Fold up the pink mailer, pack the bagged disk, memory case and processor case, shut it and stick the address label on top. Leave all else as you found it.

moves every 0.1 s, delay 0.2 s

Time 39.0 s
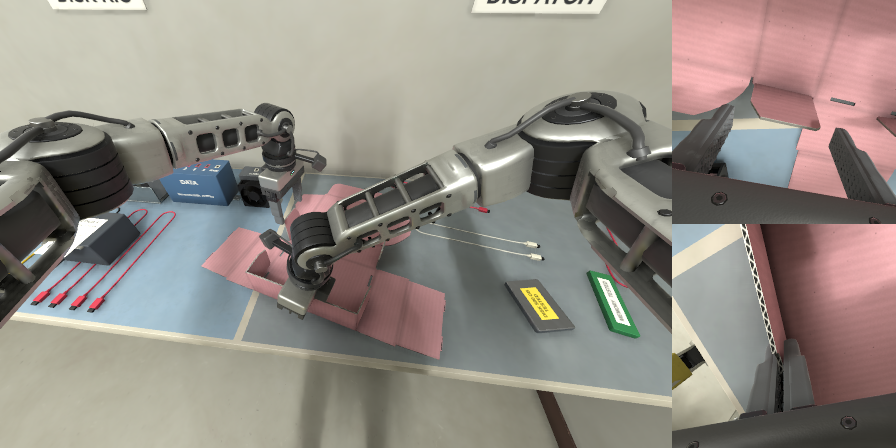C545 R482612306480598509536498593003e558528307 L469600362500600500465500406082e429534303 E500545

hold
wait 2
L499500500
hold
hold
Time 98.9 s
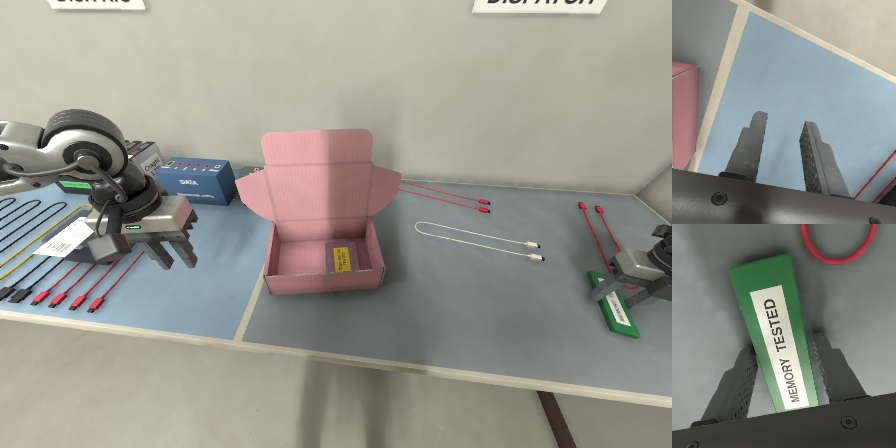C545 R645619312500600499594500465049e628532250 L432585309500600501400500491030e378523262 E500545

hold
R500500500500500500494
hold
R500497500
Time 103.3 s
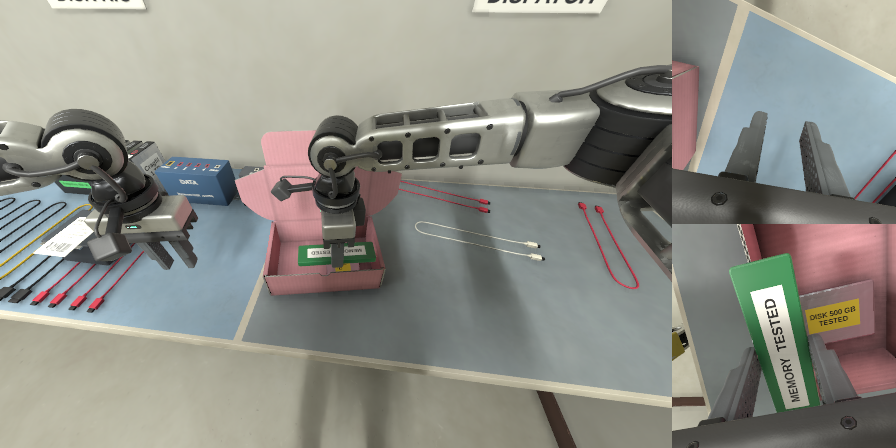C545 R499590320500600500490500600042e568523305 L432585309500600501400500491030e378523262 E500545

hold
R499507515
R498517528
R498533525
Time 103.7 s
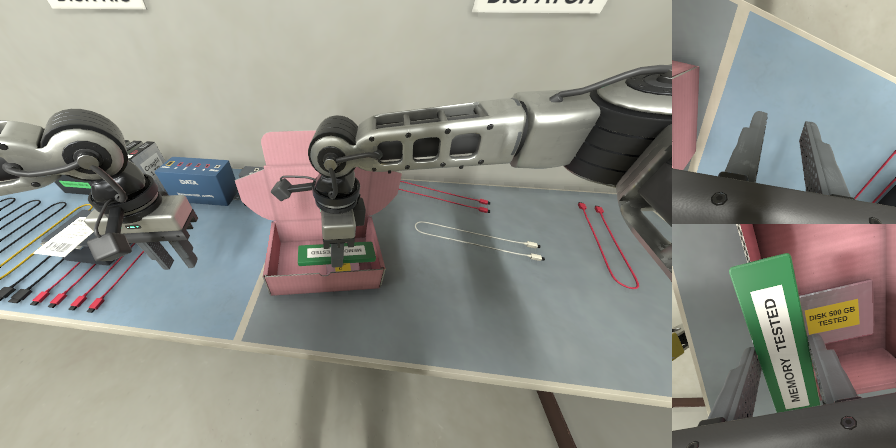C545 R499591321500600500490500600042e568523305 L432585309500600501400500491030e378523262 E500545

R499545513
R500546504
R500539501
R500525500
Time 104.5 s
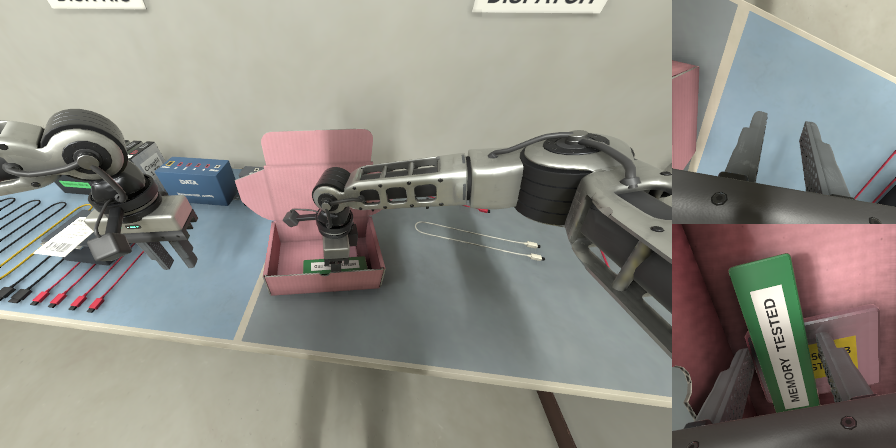C545 R498615329500600500491500600057e562537306 L432585309500600501400500491030e378523262 E500545

hold
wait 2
R501483500 L489500492
R501465500 L477500484
R500451500 L468500478
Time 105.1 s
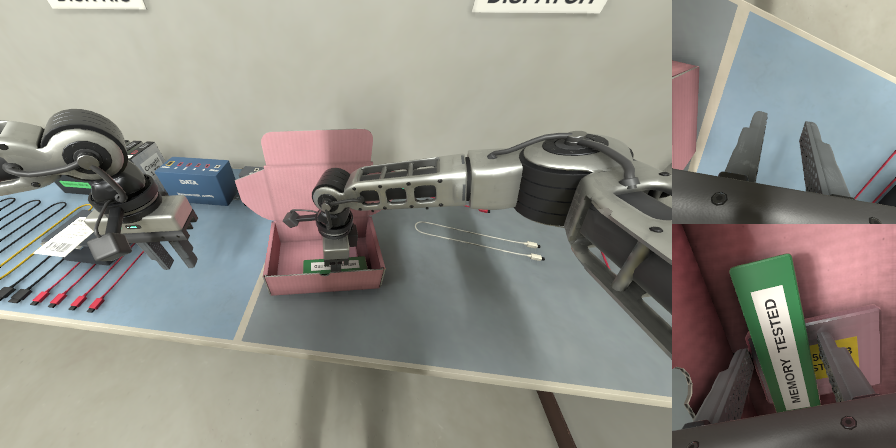C545 R498613329500600500491500600057e563536305 L430585308500600501400500491030e377523260 E500545

R503449499 L465500476
R515452496 L464500475
R528460492 L466500475
R541475488 L472500479
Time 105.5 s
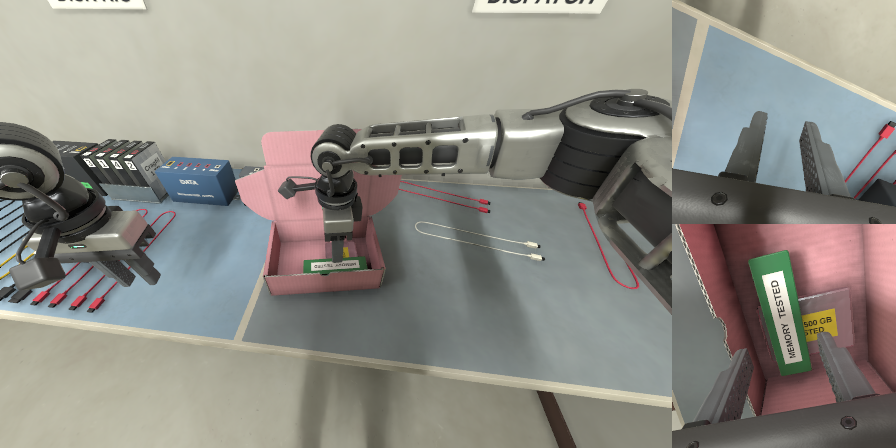C545 R501592329500600500491500600057e568525305 L416585298500600501400500491030e371528241 E500545

R549489486 L480500485
R553498486e549494479 L489500493
R553500485
R552500485
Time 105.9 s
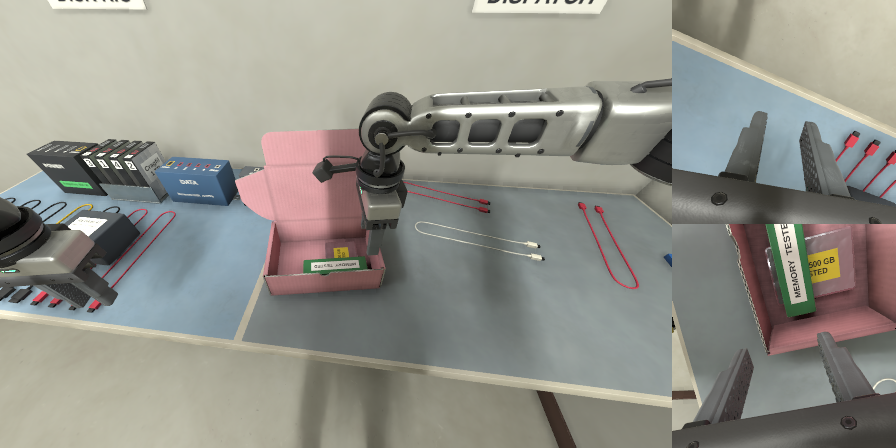C545 R517585324500600500491500600057e582521301 L408585291500600501400500491030e370531230 E500545

R553500485
R553500485
R553500485
R552500485
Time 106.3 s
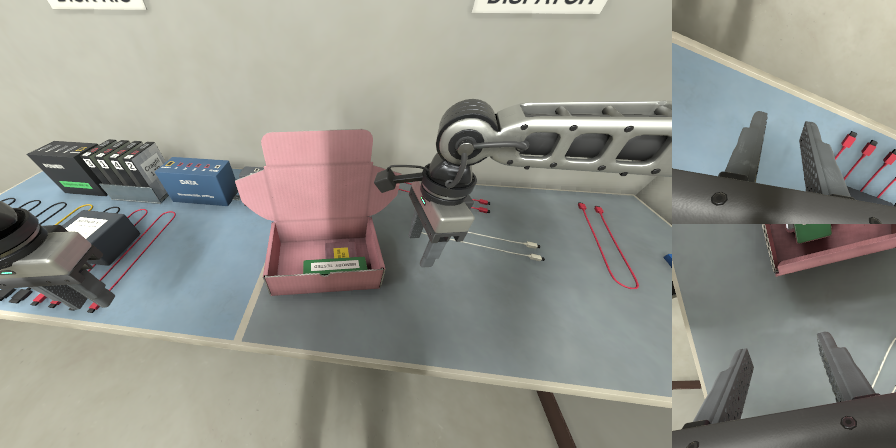C545 R543585317500600500491500600057e607522285 L407585291500600501400500491030e370531229 E500545

R551500486
R542500488
R530499491
R515499496
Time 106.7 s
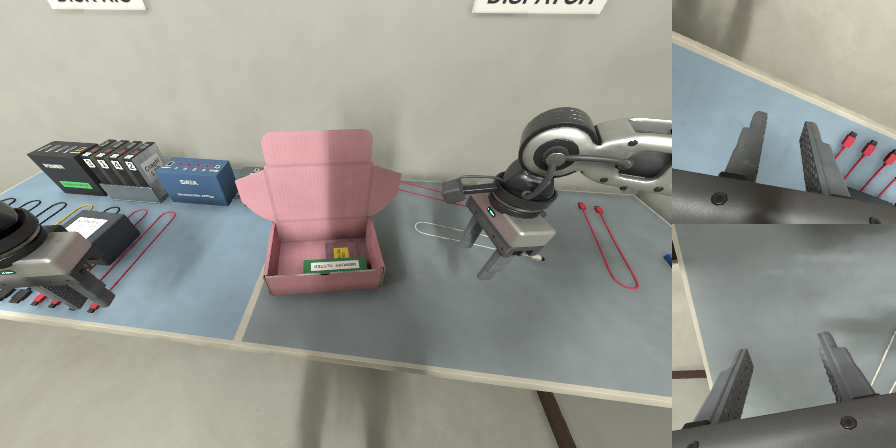C545 R562585312500600500491500600057e619524271 L407585291500600501400500491030e370531229 E500545

hold
L500500500
hold
hold
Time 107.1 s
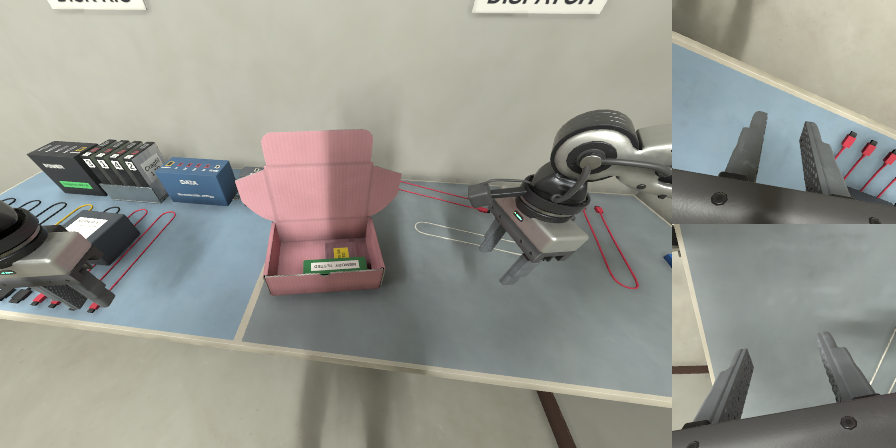C545 R568585311500600500491500600057e623525264 L407585291500600501400500491030e370531229 E500545

B497500495
B493500486
B488500474
R501500499 B483501464
L501500500 B478501454
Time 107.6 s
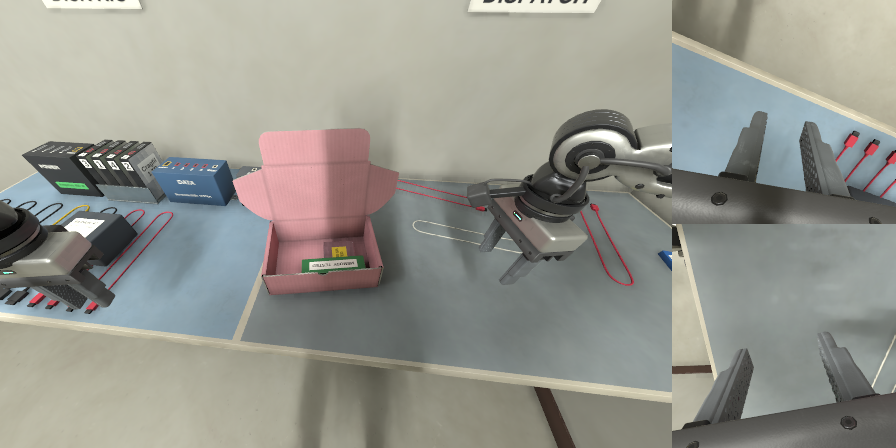C545 R568585310500600500491500600057e623525264 L407585291500600500400500491030e370531229 E500545

R501500499 L501500500500501500500 B474501446
B471501438
B468502432
B465503426
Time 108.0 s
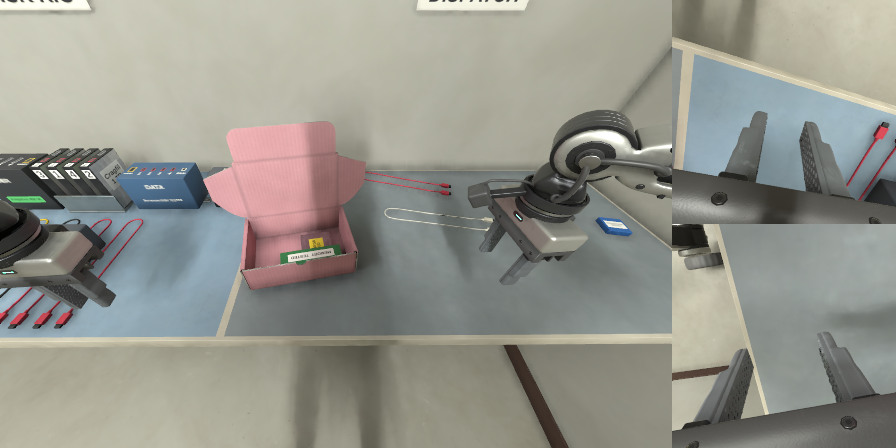C545 R568585310500600500491500600057e623525264 L408585291500600500400500491030e370531229 E500545

R500499499 B463503422
L500500500 B462503420
B462503419
B462503420
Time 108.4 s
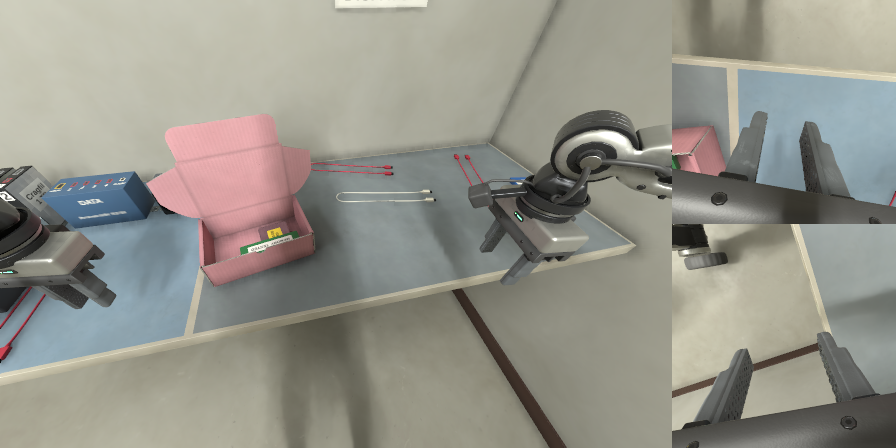C545 R568585310500600500491500600057e623525264 L408585291500600500400500492030e370531230 E500545

B463503421
B465502425
B467502429
B470502435
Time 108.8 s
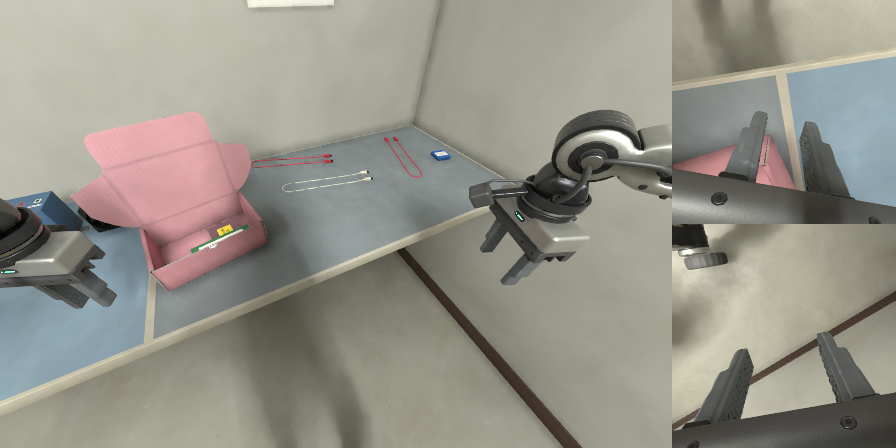C545 R568585310500600500491500600057e624525259 L408585292500600500400500492030e370531232 E500545

B473502442
R499500500 L499500500 B477501451
B481500460
R499501501 B486500470
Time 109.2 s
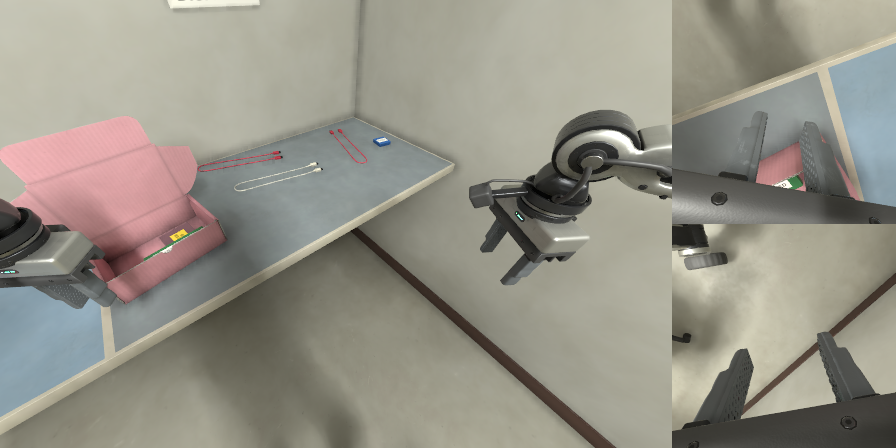C545 R568585310500600500491500600057e623525264 L408585292500600500400500492030e370531230 E500545

L499500500 B491500480
B496500491
R499500501 B503500503
L500500500 B512500514
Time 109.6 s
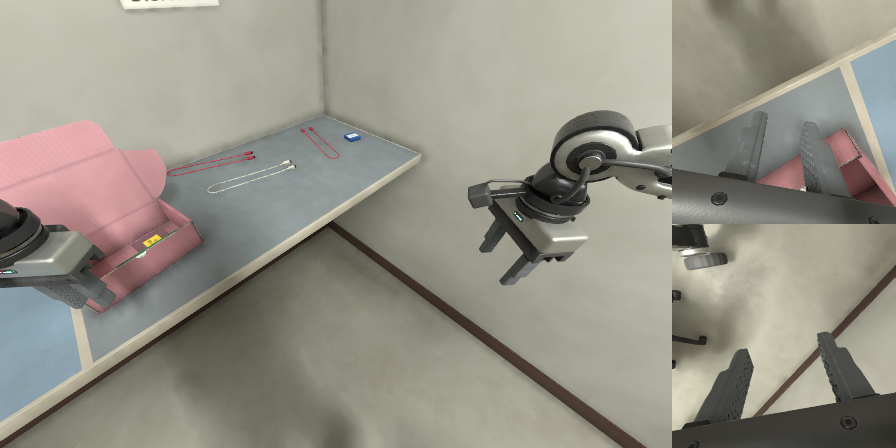C545 R568585310500600500491500600057e623525264 L407585291500600500400500492030e370531230 E500545

B522501525
L499501501499499500500 B532501536
R499500502 B541502547
B549502556
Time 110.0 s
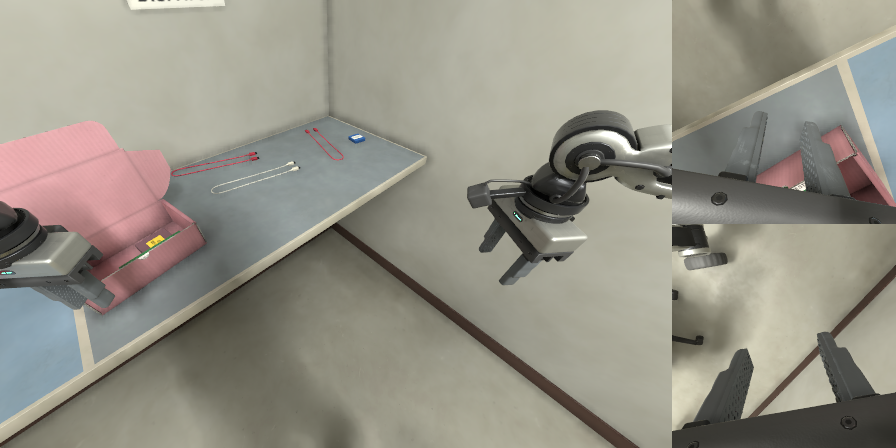C545 R568585311500600500491500600057e623525265 L407585291500600501400500492030e370531229 E500545

L500501500500500500500 B556503564
B562504570
L499500500 B566505575
R499500501 B569505578
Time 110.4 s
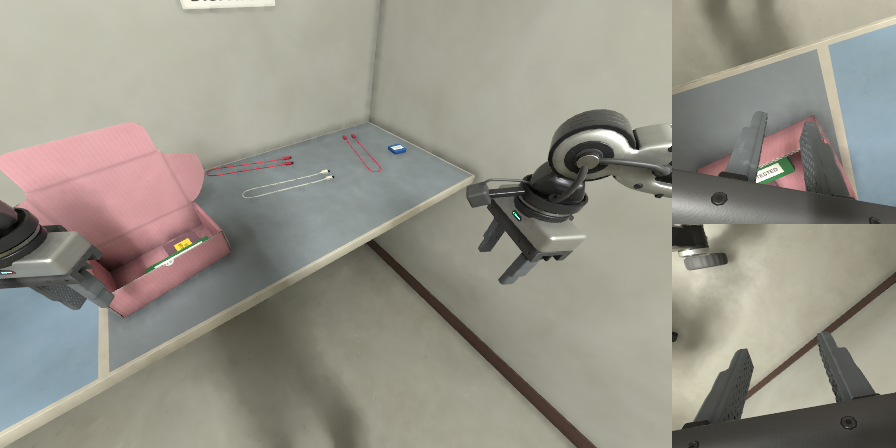C545 R567585311500600500491500600057e622525265 L407585291500600500400500491030e370531229 E500545

B569505579
B569505578
B567505576
B564505573
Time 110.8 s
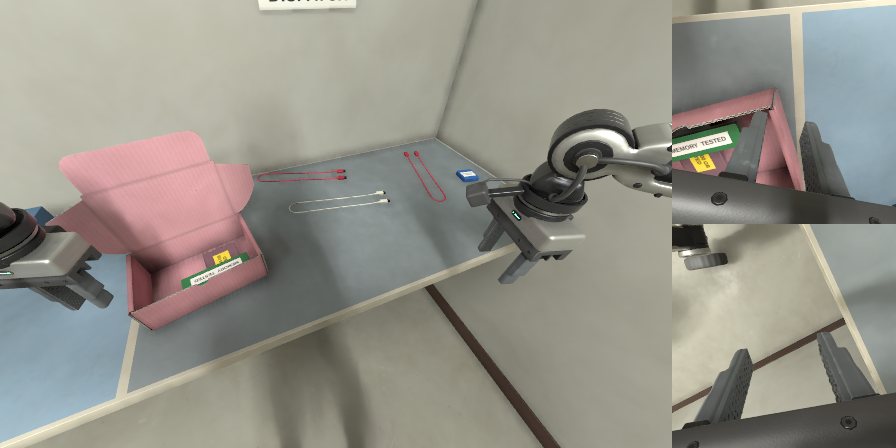C545 R567585311500600500491500600057e622525265 L407585291500600500400500491030e370531229 E500545

B559504568
B552503560
B545502551
B537501542
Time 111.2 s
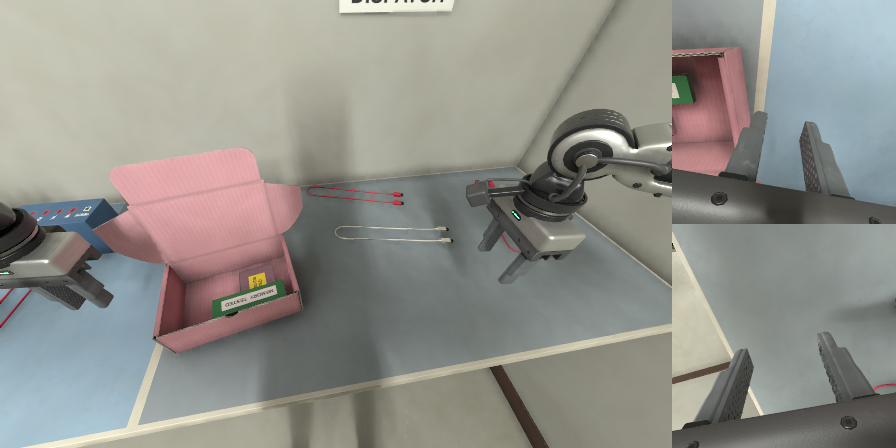C545 R567585311500600500491500600057e623525264 L407585291500600500400500491030e370531228 E500545

B528501532
R501500498 L501500500 B517501520
B507500509
hold
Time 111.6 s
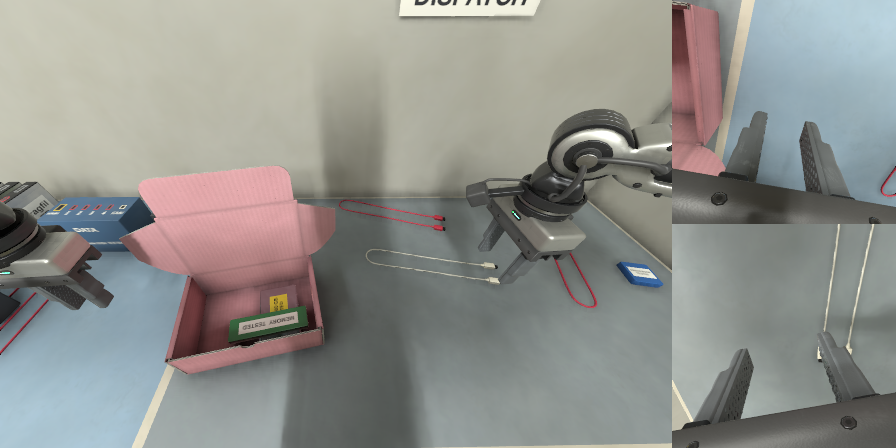C545 R567585311500600500491501600057e623525264 L407585291500600500400500491030e370531228 E500545

hold
hold
hold
hold
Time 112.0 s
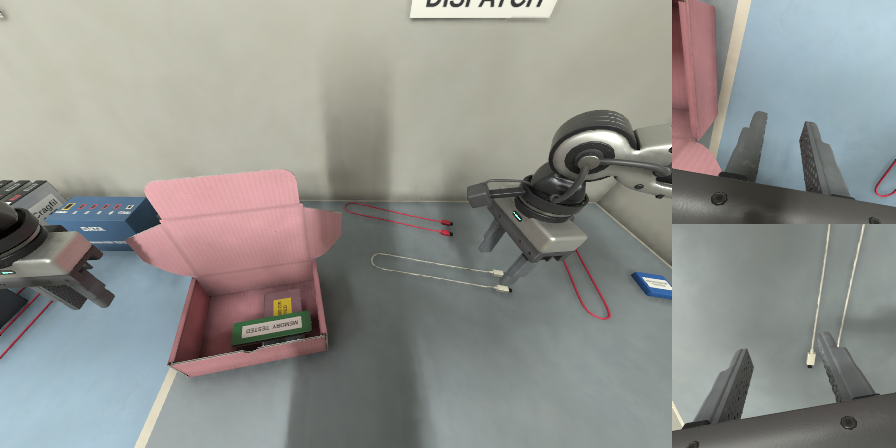C545 R568585311500600500491500600057e623525264 L407585291500600500400500491030e370531229 E500545

hold
R516500501501508500500
R534500501502517500503
R546500501503523500500
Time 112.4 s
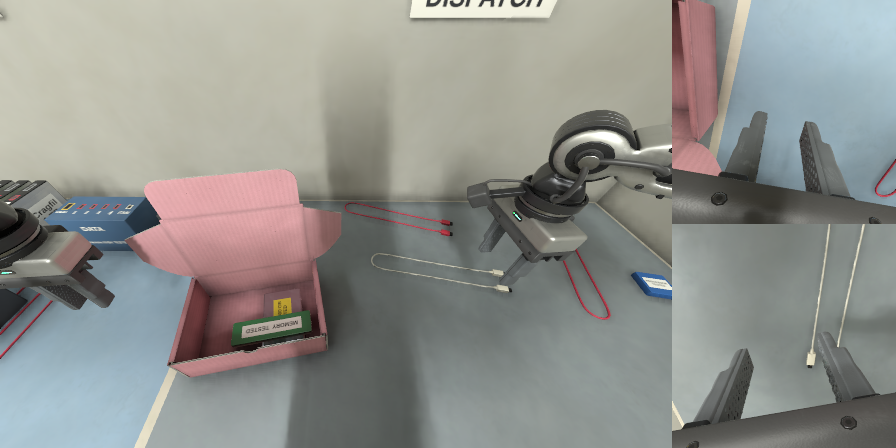C545 R568585311500600500492500600057e623525264 L407585291500600500400500491030e370531229 E500545

R550501502504525500500
R552501503504526500500
R553500503503526500504
R553500502503527500500
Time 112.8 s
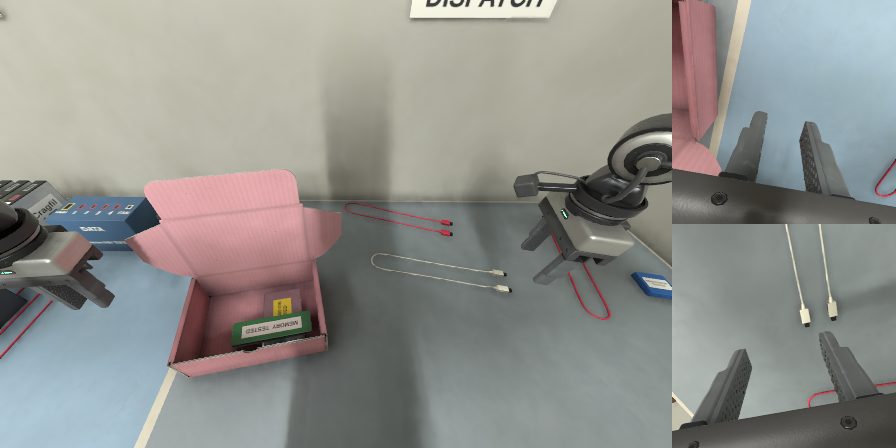C545 R588585312500600505525495597060e628527251 L407585291500600500400500491030e370531229 E500545

R553500502504527501500
R553501502504526501500
R553500502504526501503
R552500503504526502500
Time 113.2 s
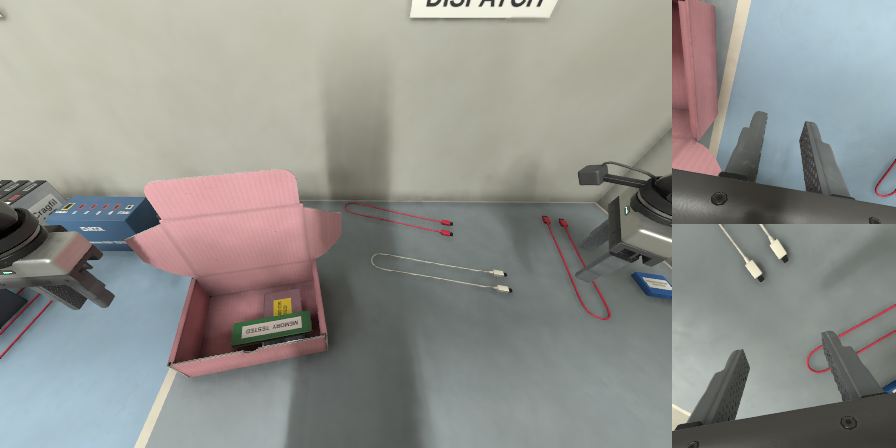C545 R610585313502600509561492579064e630529240 L407585291500600500400500491030e370531229 E500545

R552500503504526502500
R552500502505526502500
R553500502505526503504
R553500502505526503500
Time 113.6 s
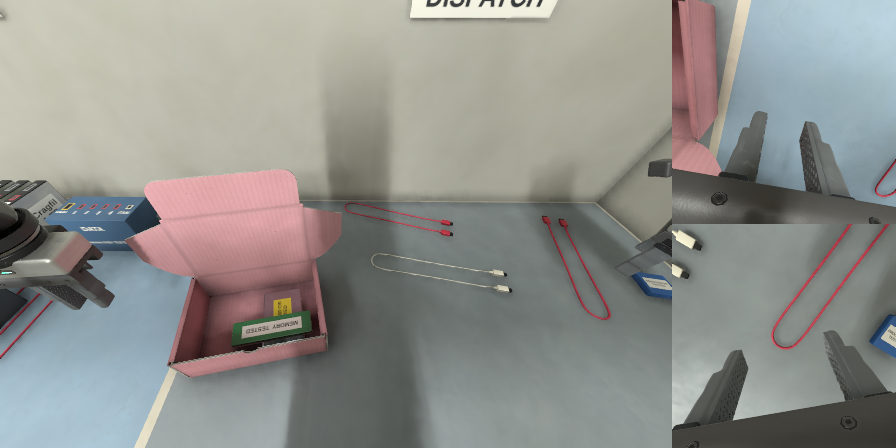C545 R633585314503599514586490549067e630530235 L407585291500600500400500491030e370531229 E500545

R552501503504526503500
R552501503504526504500
R551504503505525504504
R547514502505523504500
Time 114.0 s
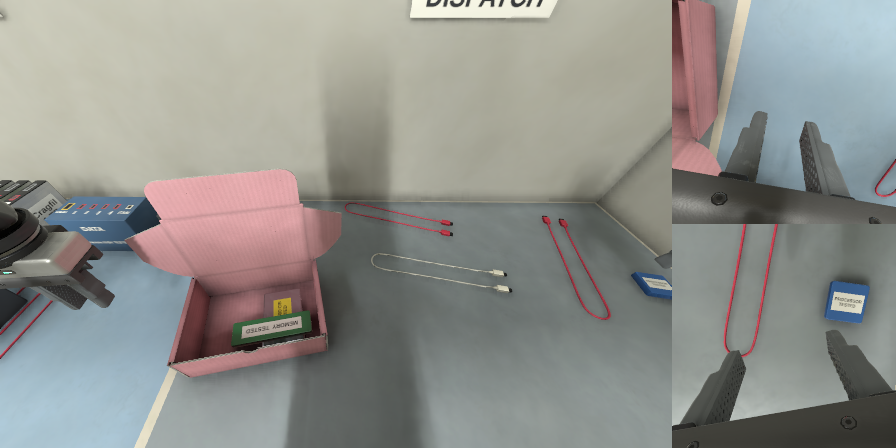C545 R655585315504598519599494512071e630530236 L407585291500600500400500491030e370531229 E500545

R539526502504519503500
R525539502502512502500e497503523
R511546502501505500500e497505519
R503541501
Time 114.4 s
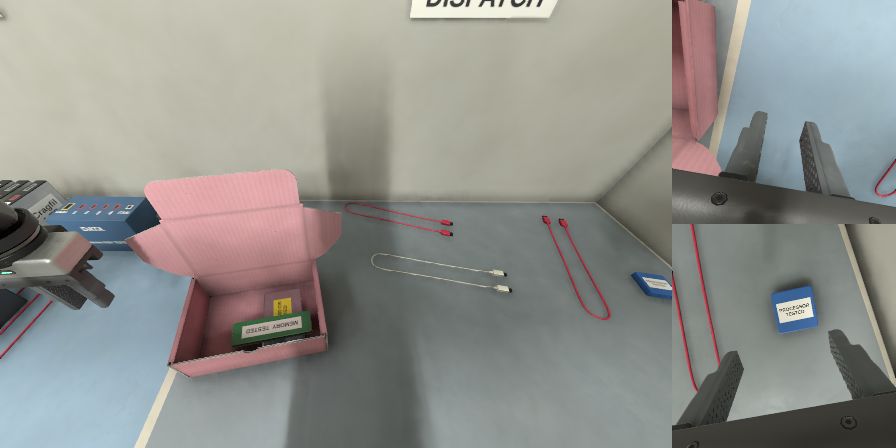C545 R675596316504597523598500479075e629531247 L407585291500600500400500491030e370531229 E500545

R500531500
R499516500500500500500
hold
hold
